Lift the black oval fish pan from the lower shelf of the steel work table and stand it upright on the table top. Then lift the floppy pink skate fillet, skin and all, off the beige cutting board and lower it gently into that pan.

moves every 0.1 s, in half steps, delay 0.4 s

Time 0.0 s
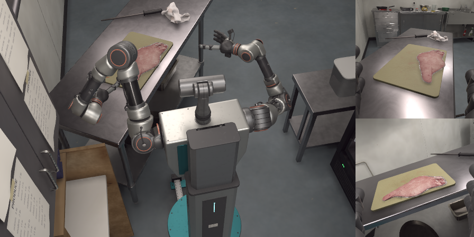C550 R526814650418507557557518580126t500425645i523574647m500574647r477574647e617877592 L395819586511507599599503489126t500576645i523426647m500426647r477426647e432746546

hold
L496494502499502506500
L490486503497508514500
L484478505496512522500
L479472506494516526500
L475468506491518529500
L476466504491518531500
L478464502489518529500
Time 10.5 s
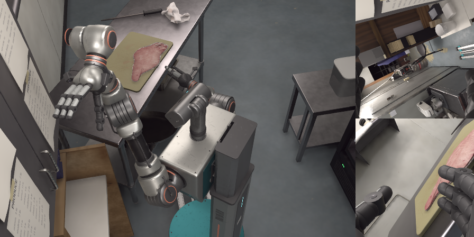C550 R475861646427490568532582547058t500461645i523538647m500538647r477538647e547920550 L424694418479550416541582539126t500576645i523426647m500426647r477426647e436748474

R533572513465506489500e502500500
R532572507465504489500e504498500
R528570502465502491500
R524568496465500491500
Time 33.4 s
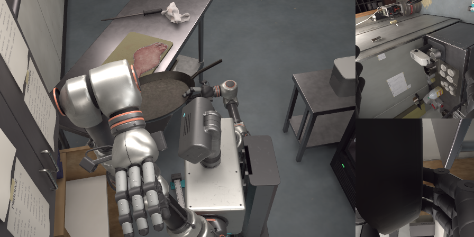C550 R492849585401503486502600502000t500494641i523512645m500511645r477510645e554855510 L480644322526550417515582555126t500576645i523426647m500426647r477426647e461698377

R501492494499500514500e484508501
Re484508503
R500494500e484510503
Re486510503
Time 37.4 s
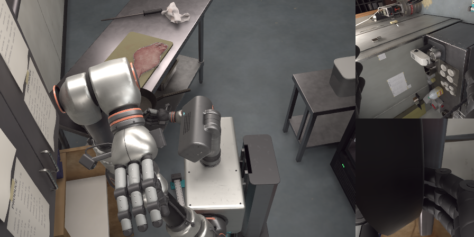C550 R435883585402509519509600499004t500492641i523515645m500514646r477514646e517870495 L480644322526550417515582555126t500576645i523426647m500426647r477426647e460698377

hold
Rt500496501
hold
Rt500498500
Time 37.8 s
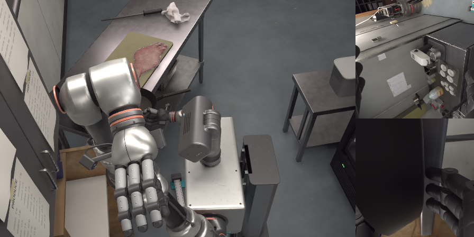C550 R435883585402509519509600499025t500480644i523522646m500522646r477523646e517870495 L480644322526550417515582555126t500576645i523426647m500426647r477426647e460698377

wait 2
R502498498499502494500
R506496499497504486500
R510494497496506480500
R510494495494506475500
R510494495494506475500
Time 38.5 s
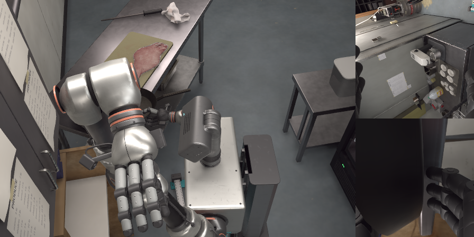C550 R435883585402509519509600499029t500476645i523523646m500523647r477523647e518870494 L480644322526550417515582555126t500576645i523426647m500426647r477426647e460698377

R510494497494506475500
R508494497494506475500e531492513
R508492497492506475500e525492516
R510492497492504475500
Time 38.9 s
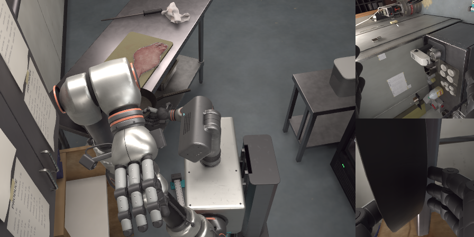C550 R437883584406526523525597494029t500476645i523523646m500523647r477523647e526868494 L480644322526550417515582555126t500576645i523426647m500426647r477426647e460698377

R510490497492502475500t500498500i500502500m500503500r500502500
R510490497492500475500
R508488497492500475500m500502500
R510488497492500475500
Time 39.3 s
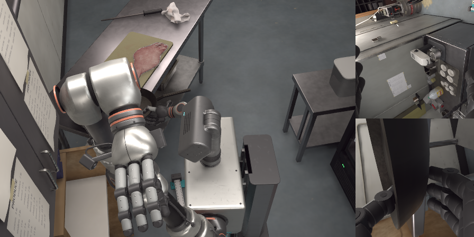C550 R440882583414544525542590488029t500475645i523523646m500523647r477523647e532866498 L480644322526550417515582555126t500576645i523426647m500426647r477426647e460698377

R510486499492500475500
R506480499492500477500
R500476502494500479500
R479480506497500486500
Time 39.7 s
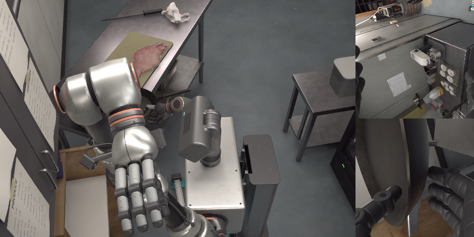C550 R442880582424561523558580483033t500474645i523524646m500525647r477525647e536864506 L480644322526550417515582555126t500576645i523426647m500426647r477426647e460698377

R459488512499498494500e460500539
R446494515
R440496517i500492499
R440498517500500500500i500489499
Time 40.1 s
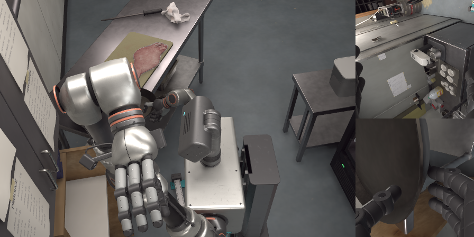C550 R443876582435573520570568479033t500474645i523525646m500525647r477525647e536861516 L480644322526550417515582555126t500576645i523426647m500426647r477426647e460698377

R442498517i500488499
R442498515i500487498
R442498515i500486498e452500520
R446498515i500485497e454500516
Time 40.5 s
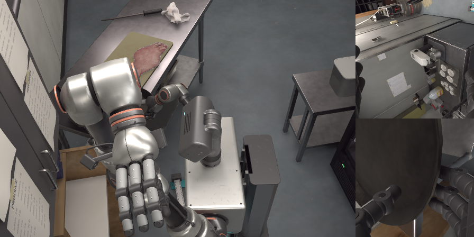C550 R432875586436575519572566478034t500474645i523533647m500526647r477525647e526862523 L480643322526550417515582555126t500576645i523426647m500426647r477426647e460698377

R455498512i500484497e463498513
R473498506i500484496
R490496501i500485496
Ri500486496
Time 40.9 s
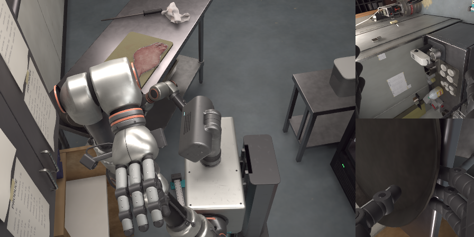C550 R421875589437575519572566478034t500474645i523531648m500526647r477525647e517861528 L480643322526550417515582555126t500576645i523426647m500426647r477426647e461698377

Ri500487496
hold
R500494498
R517484493i500491497
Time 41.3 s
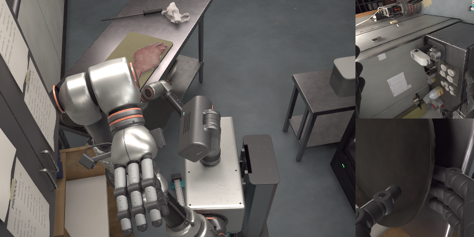C550 R417875590437575519572566478034t500474645i523525647m500525647r477525647e514861529 L480643322526550417515582555126t500576645i523426647m500426647r477426647e460698377

R533470489
R541450488502498504500i500496499
R537434487i500503501
R511424487500498502500i500509503e498490522
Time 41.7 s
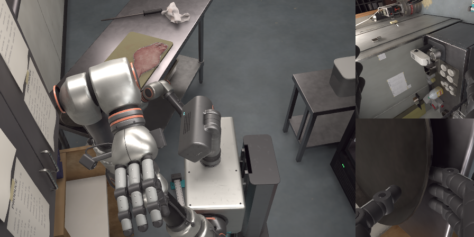C550 R417874590437575519572566478034t500474645i523521646m500525647r477525647e515861529 L480643322526550417515582555126t500576645i523426647m500426647r477426647e460698377

R479426490t500497500i500512503m500502500r500503500e469486537
R443444491498494498500t500495500i500511502m500504500r500504500e448480548
R420466493499492494500r500504500e431478548
R416478495499494494500
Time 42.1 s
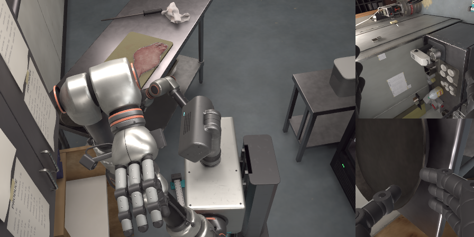C550 R425862587435573520570568479034t500474645i523517644m500525647r477525647e520859531 L480644322526550417515582555126t500576645i523426647m500426647r477426647e460698377

R424484495499496494500t500498500i500503500m500502500r500502500
R440488495498496496500t500496500i500505500m500504500r500504500
R458492496i500504500
R480496498
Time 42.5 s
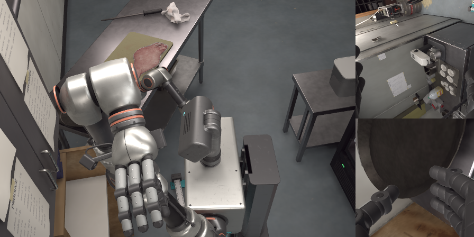C550 R412851585436575517573566481041t500470645i523528647m500528647r477529647e506855541 L480644322526550417515582555126t500576645i523426647m500426647r477426647e461698377

R494498499500500500500
hold
hold
B500499500
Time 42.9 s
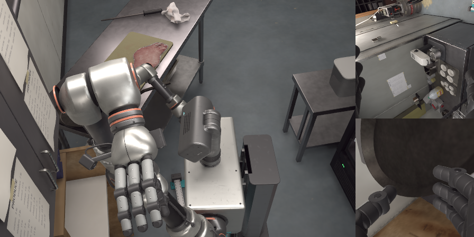C550 R400849584438577514575564482047t500467645i523532647m500532647r477532647e498851545 L480644322526550417515582555126t500576645i523426647m500426647r477426647e461698377

B501494497
B502486492
B504476486
B506466480
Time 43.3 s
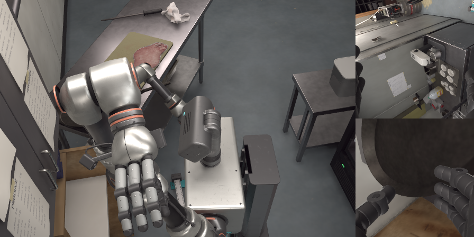C550 R400849584438577514575564482049t500466645i523533647m500532647r477533647e498851546 L480644322526550417515582555126t500576645i523426647m500426647r477426647e461698377

B507457476
B510451472
B512445469
B514441466
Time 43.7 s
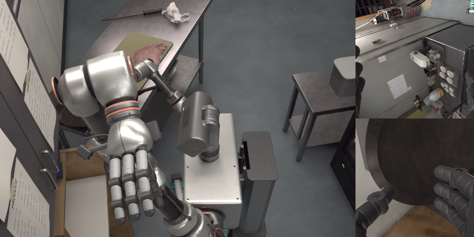C550 R405848598439577517574564479049t500466645i523533647m500532647r477533647e502851556 L474644332523550417517582554126t500576645i523426647m500426647r477426647e457698389

B517438464
B519436462
B521436462
B522438463
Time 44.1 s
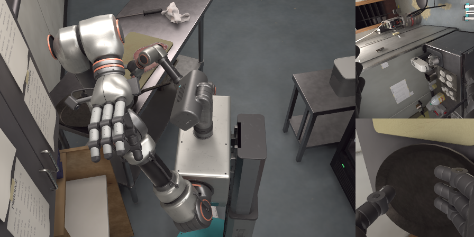C550 R417849633440577523572564472049t500466645i523533647m500532647r477533647e509851581 L461644362515550415522582552126t500576645i523426647m500426647r477426647e449698420

B523442464
B523446466
B522451469
B521458473
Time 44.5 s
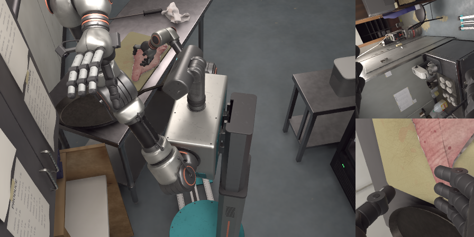C550 R434849673443577529568564464049t500466645i523533647m500532647r477533647e519851611 L446643400505550413528583549126t500576645i523426647m500426647r477426647e441698457

B519465477
B515472482
B511480487
B507489492
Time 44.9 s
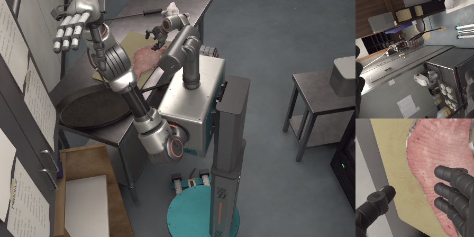C550 R449849704446577534565564458049t500466645i523533647m500532647r477533647e528851634 L434643431497550413533583546126t500576645i523426647m500426647r477426647e435698488

hold
hold
hold
hold
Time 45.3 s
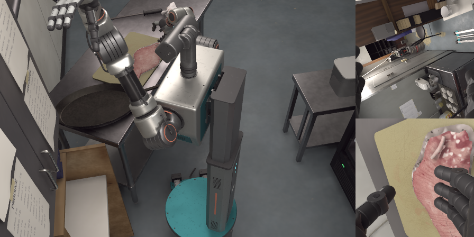C550 R455850717448577536563564455049t500466645i523533647m500532647r477533647e531851642 L429643444493550413534583545126t500576645i523426647m500426647r477426647e432698501

hold
hold
hold
hold
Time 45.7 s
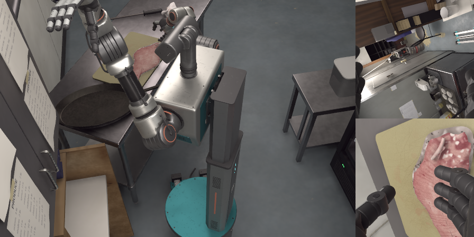C550 R455849716448577537563564455049t500466645i523533647m500532647r477533647e531851643 L429644443493550414534582545126t500576645i523426647m500426647r477426647e432698502

R478504494498498496500
R453512492495496493500
R428518492493492491500
R413522488493490487500
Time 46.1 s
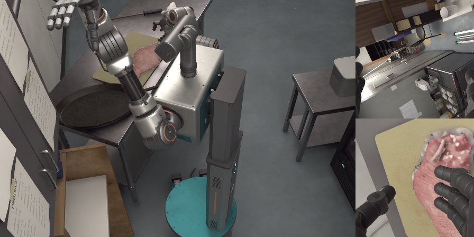C550 R455849717448577537563564455049t500466645i523533647m500532647r477533647e531851643 L429643444493550414535582545126t500576645i523426647m500426647r477426647e432698502

R405524486493490485500e446470539
R401524483491490487500e440464539
R401524483491490487500e436458539
R401524483491490485500e427460532
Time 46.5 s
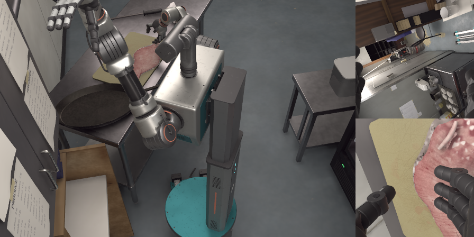C550 R441853715452582530569557456049t500466645i523533647m500532647r477533647e522848649 L429643444493550414534582545126t500576645i523426647m500426647r477426647e432698502

R409524486493490487500e427460528
R417520487495492490500e432462520
R437514490495494492500e445466513
R455510492497496494500e461472511
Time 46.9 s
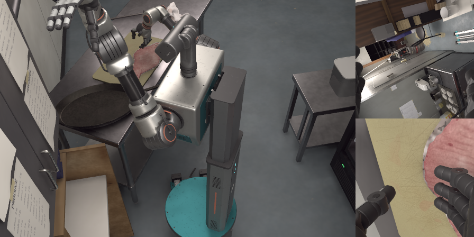C550 R419859711460589522579545458049t500466645i523533647m500532647r477533647e508839657 L429644444493550414534582545126t500576645i523426647m500426647r477426647e432698502

R478506496e483484509
R494502499
hold
hold
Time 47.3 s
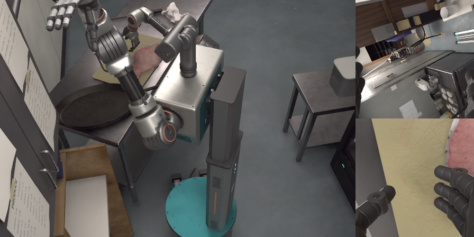C550 R405862709466593517584538460049t500466645i523533647m500532647r477533647e495831661 L429644444493550414535582545126t500576645i523426647m500426647r477426647e432698502

R498516502496498496500
R498532504495500490500
R496540504493500487500
R495540506493500487500e477478508
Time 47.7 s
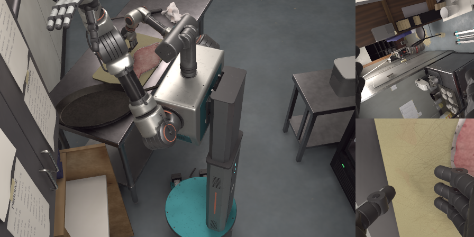C550 R404863709466593517584538460049t500466645i523533647m500532647r477533647e495831661 L429643444493550414534582545126t500576645i523426647m500426647r477426647e432698502

R498536504495500490500
R500528504497500492500
R500522502
R500516500
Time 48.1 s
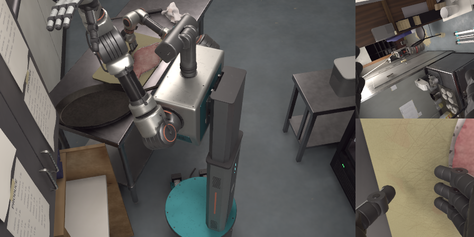C550 R403871709474596512587528459049t500466645i523533647m500532647r477533647e490828662 L429644444493550414535582545126t500576645i523426647m500426647r477426647e432698502

R500510500
Rm500501500
Ri500501500r500501500
hold
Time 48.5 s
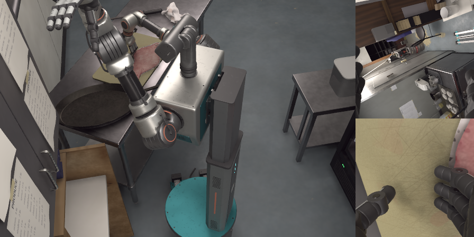C550 R403875710478597510588524459049t500466645i523532647m500532647r477532647e488827662 L429644444493550414534582545126t500576645i523426647m500426647r477426647e432698502

R500506498i500502500m500502500
R507502495r500502500
R515498489
R525496486
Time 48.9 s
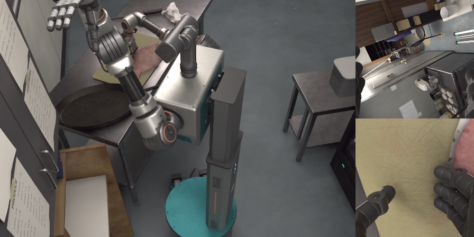C550 R403876710478597510588524459048t500466645i523532646m500532646r477532646e488827662 L429644443493550414534582545126t500576645i523426647m500426647r477426647e432698502

R533496485
R538498483i500502501r500500501
R542500482m500499500r500499500
R544502480r500499500
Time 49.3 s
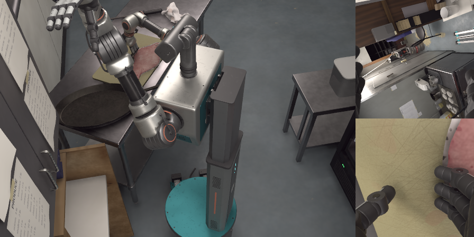C550 R406875708478597510588524459050t500466645i523533646m500533646r477533646e492829662 L429644444493550414535582545126t500576645i523426647m500426647r477426647e432698502

R544502480i500506501m500502501e546516498
R546502480i500508501m500504501
R546502480i500509501m500505501
R544502480i500510501m500506501
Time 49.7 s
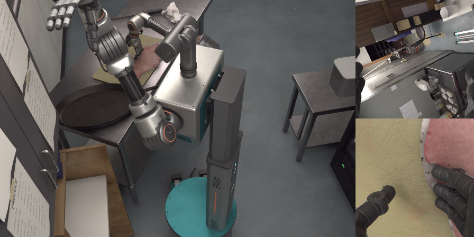C550 R415875704478597511588525459046t500466645i523528646m500530646r477533647e503832663 L429644444493550414535582545126t500576645i523426647m500426647r477426647e432698502

R538504483i500511501m500506501
R523504490i500511501m500506500
Ri500511501m500506500
hold
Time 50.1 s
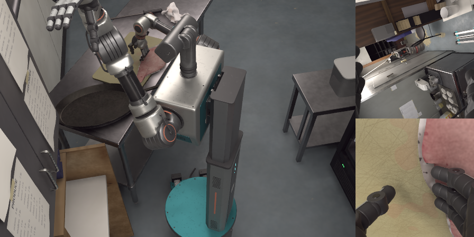C550 R424874700478597511588525459047t500466645i523529646m500530646r477533647e513834662 L429644444493550414534582545126t500576645i523426647m500426647r477426647e432698502

hold
hold
R517504491i500509501
R531500485
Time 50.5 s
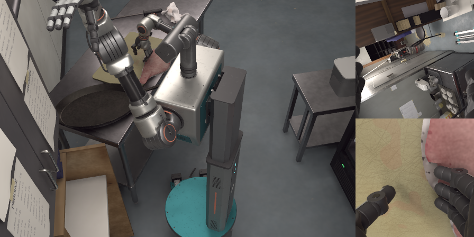C550 R427875698478597511588525459050t500466645i523533646m500534647r477533647e516834662 L429644444493550414535582545126t500576645i523426647m500426647r477426647e432698502

R527482486503502506500i500509502e539504495
R519464492505502512500m500502501e541502496
R527456488508502519500i500502500m500499500e559500493
R546460478510504523500i500494499m500497500e586502483
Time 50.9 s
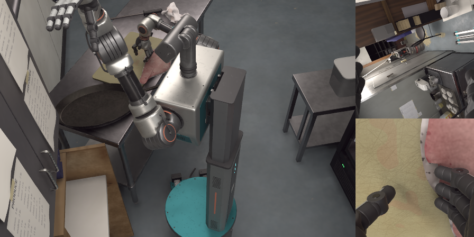C550 R430874697478597511588524459051t500466645i523534646m500534646r477533647e520834662 L429644444493550414535582545126t500576645i523426647m500426647r477426647e432698502

R569474466512506525500i500493499e614510464
R588488458512506525500i500494499e630518439
R597496452512508525500e632526411
R599496453514508525500m500499500e626528389
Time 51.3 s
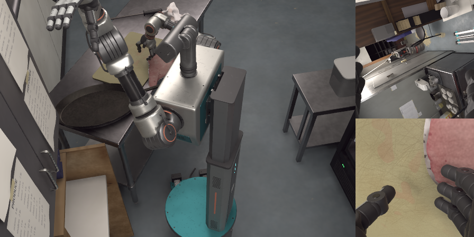C550 R436866693466592517583538459052t500466645i523539647m500535647r477533647e533834660 L429644444493550414535582545126t500576645i523426647m500426647r477426647e432698502

R599498453514508525500
R596502454516508525500
R590518456516508527500
R580538461516506527500
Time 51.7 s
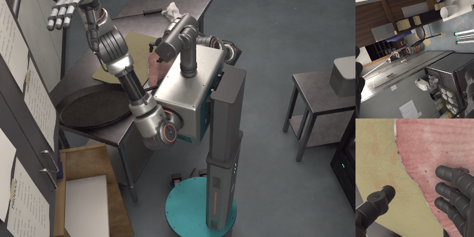C550 R456863684450582528571558460050t500466645i523534647m500534647r477533647e561839642 L429643444493550414534583545126t500576645i523426647m500426647r477426647e432698502

R557560473516504525500
R532576483514502521500t500498500i500502500m500502500r500502500e530488410
R515570491511502515500e520486456
R508554495507502511500t500498500e513486485
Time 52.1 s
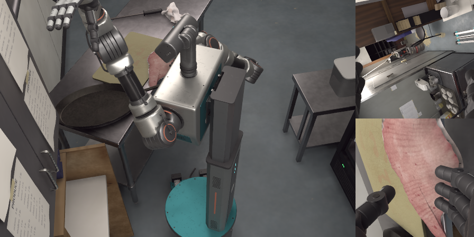C550 R474865675438568539557573463050t500466645i523533647m500533647r477533647e579841617 L429643444493550414534582545126t500576645i523426647m500426647r477426647e432698502

R506530497503500506500e508492497
Re504498500
hold
hold
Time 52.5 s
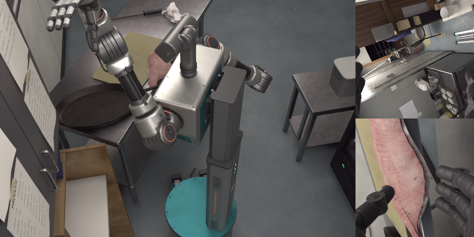C550 R480880672430554546545584470053t500464645i523535646m500535647r477534646e588838595 L429644444493550414535582545126t500576645i523426647m500426647r477426647e432698502

R485502515502494502500
R469504529503488506500
R463506537503486508500
R465504537505486508500e497466600
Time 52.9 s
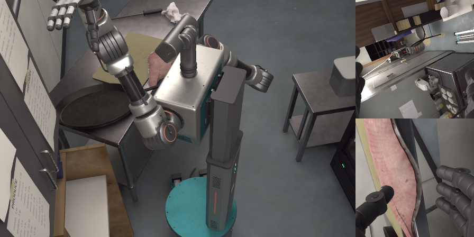C550 R481881672429553546544585471053t500464645i523535646m500535647r477535646e588838596 L429644443493550414534582545126t500576645i523426647m500426647r477426647e432698502

R471496532505488507500e490482565
R482488524503492506500t500502500i500497500m500497500r500497500e488504523
R491480511t500503500i500499500m500498500r500499500e496504504
R498476500502500504500t500508499i500496500m500496499r500496500e504494502
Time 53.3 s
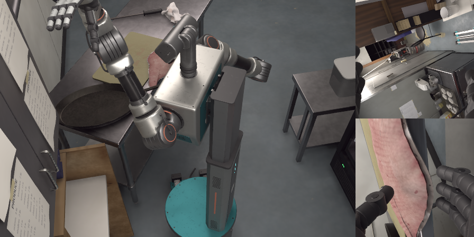C550 R473882679422548540542588478053t500464645i523535646m500535647r477535646e588832615 L429643444493550414534582545126t500576645i523426647m500426647r477426647e432698502

R500474498502500504500t500504500i500496500m500496500r500496500e506492497
R500476500i500498500m500497500r500498500e503498492
R498480502t500507498i500495499m500494499r500495499e501502494
R494486501t500504500i500495500m500496500r500495500e498504500
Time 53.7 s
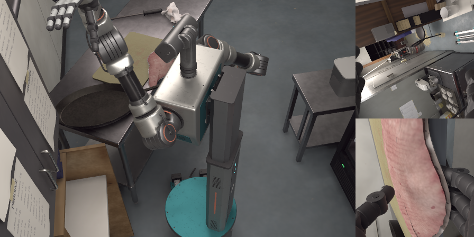C550 R471878682419544538540590481049t500466645i523534647m500533647r477533647e587832618 L429644444493550414535582545126t500576645i523426647m500426647r477426647e432698502

R492492503t500504500m500495500e496506504
R490496505500500498500t500503501i500496500m500496500r500493500e492508505
R488498505498500496500t500503501i500495500m500495500r500495500
R488498505t500504501i500495500m500495500r500495500
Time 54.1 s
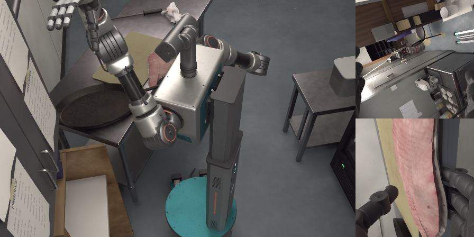C550 R470874682419543539539590481039t500472644i523530646m500529646r477530646e587831617 L429644444493550414535582545126t500576645i523426647m500426647r477426647e432698502

Rt500503500i500495500m500495500r500495500
R498500502i500495500m500495500r500495500
Rt500503500i500499500m500499500r500498500
Rt500507498i500497499m500497499r500497499
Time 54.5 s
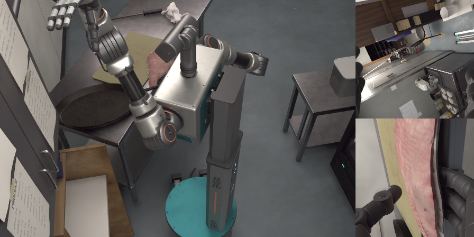C550 R468874683419545538541589481033t500475645i523527647m500526647r477527647e586833619 L429643444493550414534582545126t500576645i523426647m500426647r477426647e432698502

Rt500505500i500495500m500495500r500494500
Rt500505500
Rt500503501i500495500m500495500
Rt500504501i500494500m500494500r500493500
